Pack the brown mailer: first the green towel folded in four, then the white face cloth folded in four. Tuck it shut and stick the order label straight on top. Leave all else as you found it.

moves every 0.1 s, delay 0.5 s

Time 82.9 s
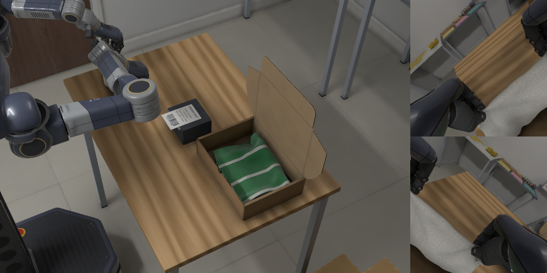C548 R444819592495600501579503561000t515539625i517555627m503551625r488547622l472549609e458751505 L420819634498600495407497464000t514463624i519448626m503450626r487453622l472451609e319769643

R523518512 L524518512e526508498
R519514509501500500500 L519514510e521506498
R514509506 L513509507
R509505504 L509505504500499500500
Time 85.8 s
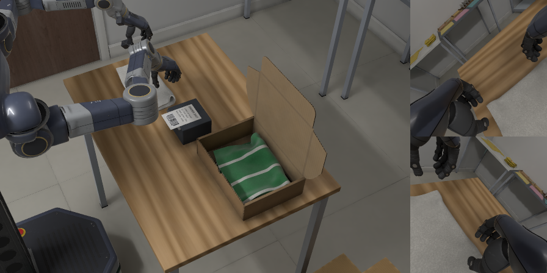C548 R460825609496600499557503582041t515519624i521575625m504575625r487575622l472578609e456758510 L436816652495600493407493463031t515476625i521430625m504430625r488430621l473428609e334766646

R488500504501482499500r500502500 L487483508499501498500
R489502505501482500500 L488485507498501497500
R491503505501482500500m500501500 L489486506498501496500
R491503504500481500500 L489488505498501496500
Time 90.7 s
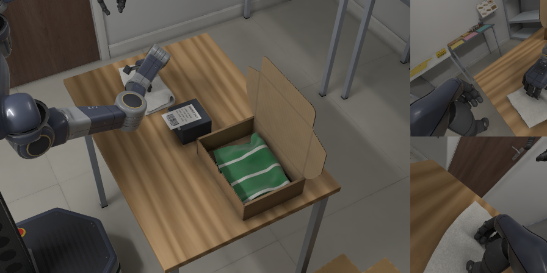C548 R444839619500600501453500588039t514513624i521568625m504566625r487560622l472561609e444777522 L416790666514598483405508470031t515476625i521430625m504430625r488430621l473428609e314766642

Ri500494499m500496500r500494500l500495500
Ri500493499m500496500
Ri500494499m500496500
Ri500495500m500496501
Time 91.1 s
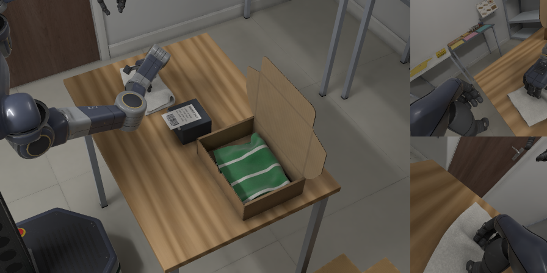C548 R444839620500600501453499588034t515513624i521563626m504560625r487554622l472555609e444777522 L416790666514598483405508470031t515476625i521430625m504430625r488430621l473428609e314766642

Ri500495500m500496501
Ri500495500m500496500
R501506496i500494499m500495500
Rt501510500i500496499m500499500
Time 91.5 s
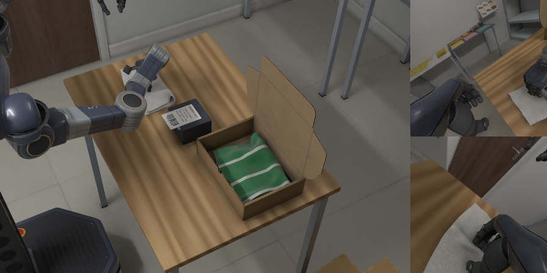C548 R444839620500600501453500588028t515513624i521556625m504555625r487548622l472549609e444777522 L416790666514598483405508470031t515476625i521430625m504430625r488430621l473428609e314766642

Rt501520498i500494498m500498499
Rt502530495i499490496m500495497
R500505497t503534492i499486494m501492497
Rt503528492i498486494m501491497 L500500499
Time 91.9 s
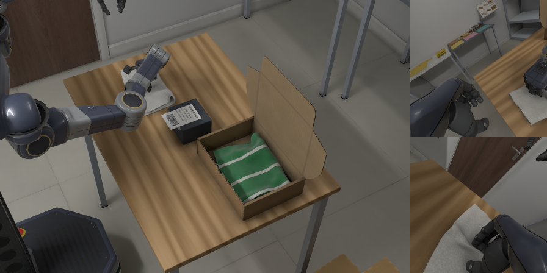C548 R444839620500600501453500588023t515513624i521552626m504550625r487547622l472549609e444777522 L416790666514598483405508470031t515476625i521430625m504430625r488430621l473428609e314766642

Rt503528492
Rt503528491
Rt503529491
hold
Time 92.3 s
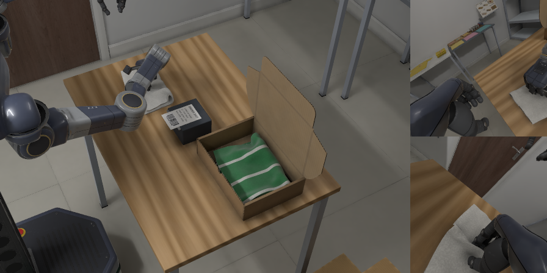C548 R444839619500600500453500589008t515525624i521548625m504548624r488547622l472549609e444777522 L416790666514598483405508470031t515476625i521430625m504430625r488430621l473428609e314766642

R499504497
R499500497t503529490
R499495497
R499486497
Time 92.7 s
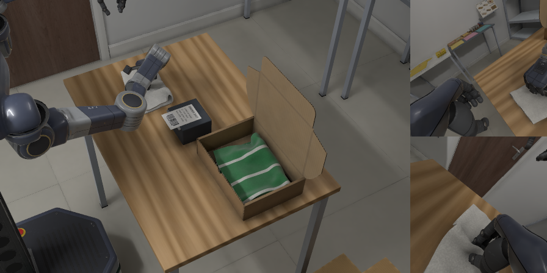C548 R444839619501600500454500589006t515526624i523546624m504547625r488547622l472549609e444777522 L416790666514598483405508470031t515476625i521430625m504430625r488430621l473428609e314766642

R500476497
R500470497
R499468498
R499466499e504482501
R501463500e503480501
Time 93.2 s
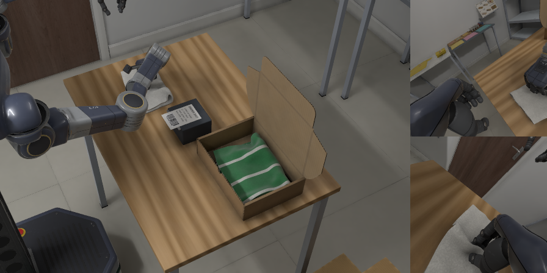C548 R444836619500600500453500588005t515526624i523547624m504547626r487547622l472549609e446776521 L416791666514598483405508470031t515476625i521430625m504430625r488430621l473428609e314767642

R503462500501500501500e503480502
R506461501502501502500
R510460504503502502500
R513459506504503502500
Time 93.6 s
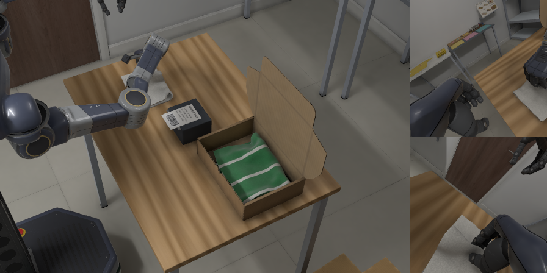C548 R444822619500600500454500589005t515526624i523547624m504547626r487547622l472549609e448770520 L416790666514598483405508470031t515476625i521430625m504430625r488430621l473428609e314766642

R516459508506503503500
R518460508506503503500t503529490
R515468506505503502500
R510477504504502502500
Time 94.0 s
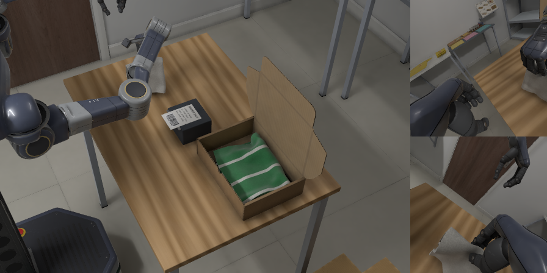C548 R447805620498600503455497589005t515527624i523547624m504547626r487547622l472549609e450761521 L416790666514598483405508470031t515476625i521430625m504430625r488430621l473428609e314767642

R505488502
hold
hold
hold
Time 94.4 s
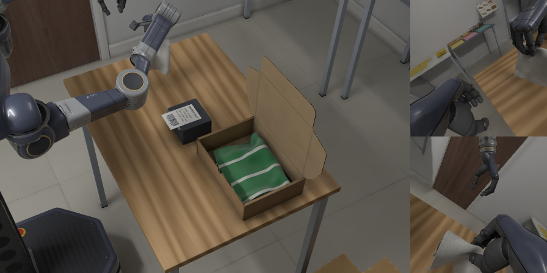C548 R454789624495599511460488591005t515527624i523547625m504548626r487547622l472549609e448755524 L416791666514598483405508470031t515476625i521430625m504430625r488430621l473428609e314767642

hold
hold
R499500497
hold
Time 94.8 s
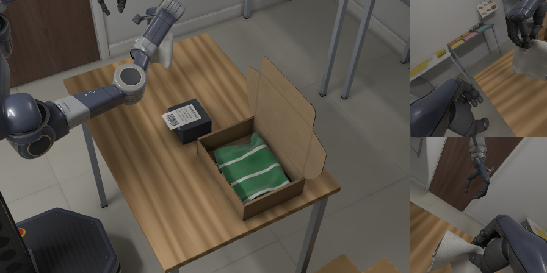C548 R456786626493599513460486591005t515527624i523547625m504548626r487547622l472549609e447754525 L416791666514598483405508470031t515476625i521430625m504430625r488430621l473428609e314767642

hold
hold
hold
hold
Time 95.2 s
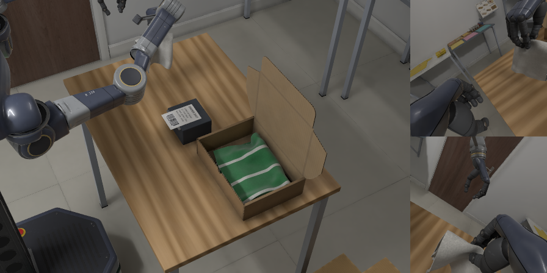C548 R456786625494599513460486591005t515527624i523547625m504548626r487547622l472549609e447754525 L416791666514598483405508470031t515476625i521430625m504430625r488430621l473428609e314767642

hold
hold
B501498500
B502490500
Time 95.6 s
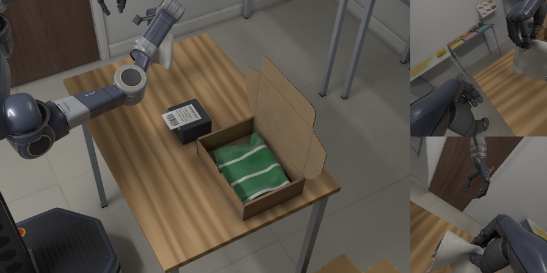C548 R456786625494599513460486591005t515527624i523547625m504548626r487547622l472549609e447754525 L416791666514598483405508470031t515476625i521430625m504430625r488430621l473428609e314767642

B504480501
B507470501
B509460501
B510452501
B512446501
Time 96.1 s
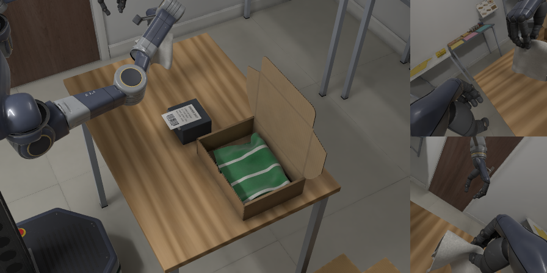C548 R456786625494599512460486591005t515527624i523547625m504548626r487547622l472549609e448754524 L416791665514597483405508470031t515476625i521430625m504430625r488430621l473428609e315767641

B513441502
B514437502
B514435502
B514436501
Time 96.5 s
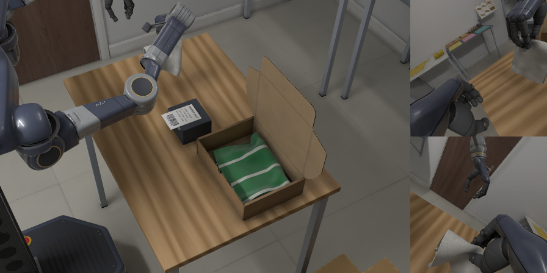C548 R468786611494599512460486591005t515527624i523547625m504548626r487547622l472549609e459754510 L428791651514598483405508469031t515476625i521430625m504430625r488430621l473428609e326766628

B514438501
B513442501
B512447502
B510454502
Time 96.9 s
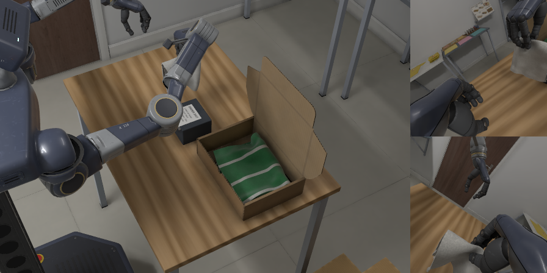C548 R485786591493599512459486590005t515527624i523547625m504548626r487547622l472549609e477754490 L445791631514598483405508469031t515476625i521430625m504430625r488430621l473428609e343767606

B508462501
B506471500
B505481500
B502491501
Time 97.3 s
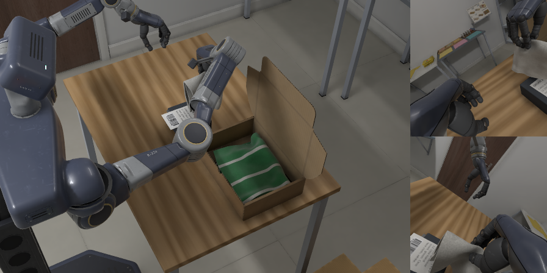C548 R502786571493599513459486590005t515527624i523547625m504548626r487547622l472549609e494754471 L462790611514598483405508469031t515476625i521430625m504430625r488430621l473428609e360767586

hold
hold
hold
hold
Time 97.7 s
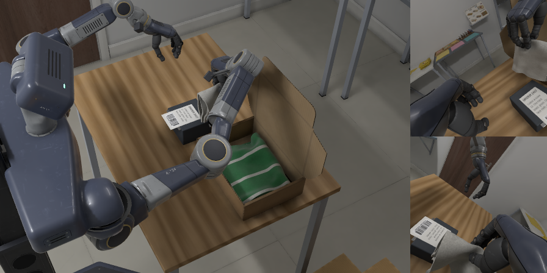C548 R511786560493599513459486590005t515527624i523547625m504548626r487547622l472549609e504754460 L471790600514598483406508468031t515476625i521430625m504430625r488430621l473428609e369767575

hold
R500499497 L500499498
hold
hold
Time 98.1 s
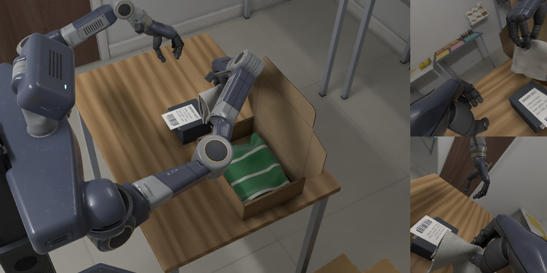C548 R510786561494599512459486590005t515527624i523547625m504548626r487547622l472549609e504754460 L470791601514597483406508468031t515476625i521430625m504430625r488430621l473428609e369767575

hold
hold
hold
hold
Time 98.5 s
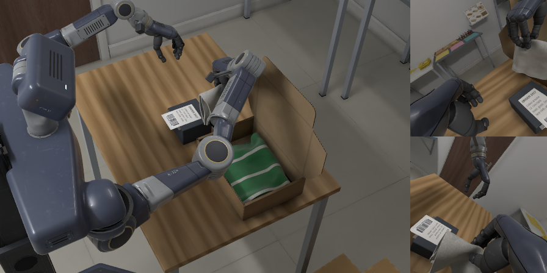C548 R511786560493599512459486590005t515527624i523547625m504548626r487547622l472549609e504754460 L470791600514598483406508468031t515476625i521430625m504430625r488430621l473428609e369767575

hold
hold
hold
hold
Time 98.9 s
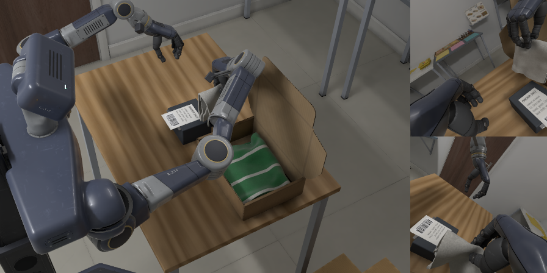C548 R511786560493599512459486590005t515527624i523547625m504548626r487547622l472549609e504754460 L470791600514598483406508468031t515476625i521430625m504430625r488430621l473428609e369767575

hold
hold
hold
hold
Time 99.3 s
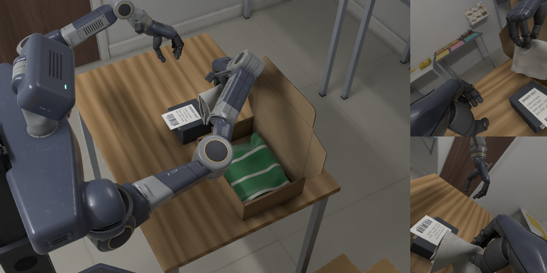C548 R511786560493599512459486590005t515527624i523547625m504548626r487547622l472549609e504754460 L470791600514598483406508468031t515476625i521430625m504430625r488430621l473428609e369767575

hold
hold
hold
hold
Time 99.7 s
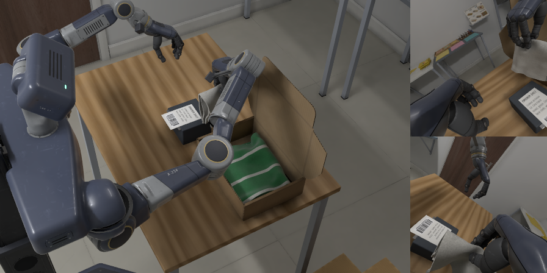C548 R511786560493599512459486590005t515527624i523547625m504548626r487547622l472549609e504754460 L470791600514598483406508468031t515476625i521430625m504430625r488430621l473428609e369767575

hold
hold
hold
R501504495501500500500
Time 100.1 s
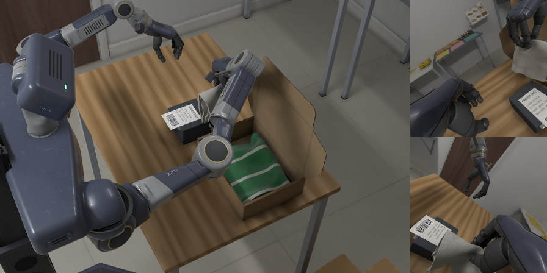C548 R511786560493599512459486590005t515527624i523547625m504548626r487547622l472549609e504754460 L470791600514598483406508468031t515476625i521430625m504430625r488430621l473428609e369767575

R505511492502500501500
R509518488504501502500
R511523485505501502500
R511525483506500502500
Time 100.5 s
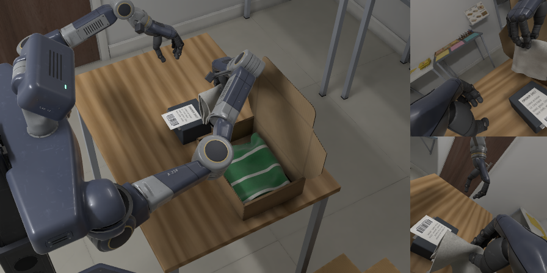C548 R511786560493599512459486590005t515527624i523547625m504548626r487547622l472549609e504754460 L470791600514598483406508468031t515476625i521430625m504430625r488430621l473428609e369767575

R509525482507499502500
R509525481507498503500
R509524480506498503500e504522481
R510520477506498503500
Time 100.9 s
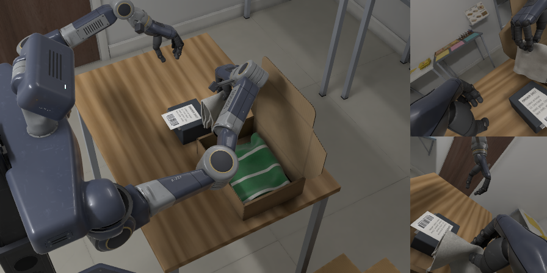C548 R515794557492598517460481590005t515527624i523547625m504548626r487547622l472549609e508761453 L470791600514598483406508468031t515476625i521430625m504430625r488430621l473428609e369767575

R512517474507498503500
R513513471507499504500
R514511469507499504500
R514510469506499503500
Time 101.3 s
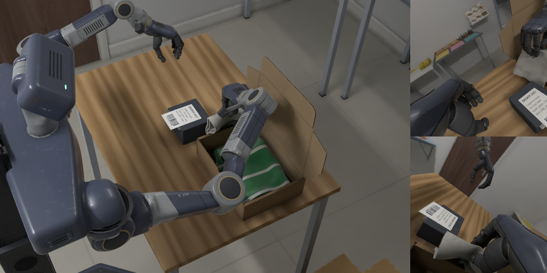C548 R519805549487596526459471586005t515528624i523547625m504548626r487547622l472549609e511773443 L470791600514598483406508468031t515476625i521430625m504430625r488430621l473428609e369767575

R514510470505500503500e499513479
R513511471505500503500e499510481
R513510471504499502500
R513510472503499501500
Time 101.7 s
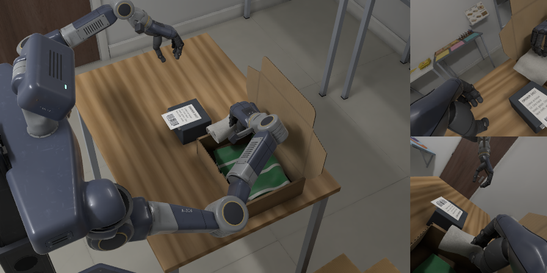C548 R525812538482592536459460582005t515528624i523548625m504548626r487547622l472549609e512783432 L470791600514598483406508468031t515476625i521430625m504430625r488430621l473428609e369767575

R512510474502500501500
R511510476501500501500
R510510477
R509511479
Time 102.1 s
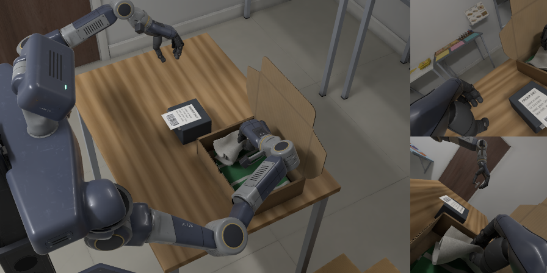C548 R531816526478588542460452578005t515528624i523548625m504548626r487547622l472549609e511788423 L470791600514598483406508468031t515476625i521430625m504430625r488430621l473428609e369767575

R509511480501500500500
R508510482
R507510483
R505508486e502498496
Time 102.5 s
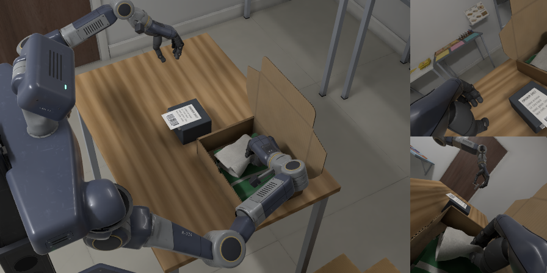C548 R536821515477587544460450577005t515528624i523548625m504548627r487547622l472549609e510792417 L470791600514598483406508468031t515476625i521430625m504430625r488430621l473428609e369767575

R504505490
R502502495
hold
hold
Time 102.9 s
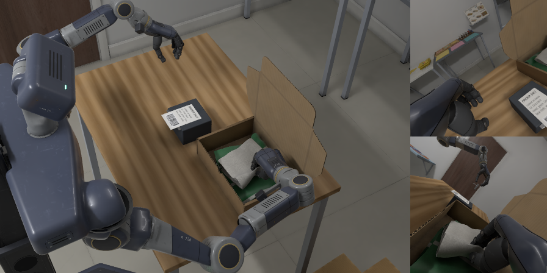C548 R540826508477586545461450577005t515528624i523548625m504548627r487547622l472549609e509793415 L470791600514598483406508468031t515476625i521430625m504430625r488430621l473428609e369767575

hold
hold
hold
R499499499
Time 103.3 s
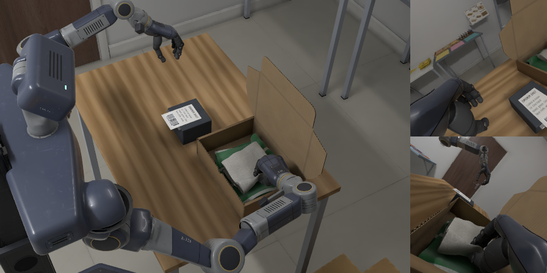C548 R541828506477586545461450577005t515528624i523548625m504548627r487547622l472549609e510793414 L470791600514598483406508468031t515476625i521430625m504430625r488430621l473428609e369767575

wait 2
R499498499t502527492
R499496499t502520494i497494497m500498497r499505500l499505501
Rt500507498i498508500m500509498r500512500l498512501
R500497499t500497500i499519501m500521501r499520500l500522501
R500497499t500494500i499519499m500516499r500515500l501517500
R499497499t500492501i499516499m500514499r501508499l502509499
R499496498t500496500i499506499m500504498r501505500l501504499
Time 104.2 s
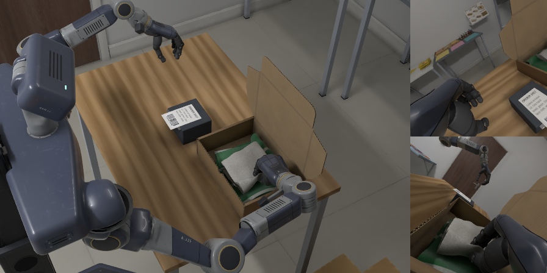C548 R541827506477586545460450577005t515529624i523549625m504549627r487548622l472550609e510793414 L470791600514598483406508468031t515476625i521430625m504430625r488430621l473428609e369767575

R500493497t500499500i500501500m500501500l500502499
R501486495i500498500r500503500
R502479492 L500499498
R503473491500503500500 L502498497
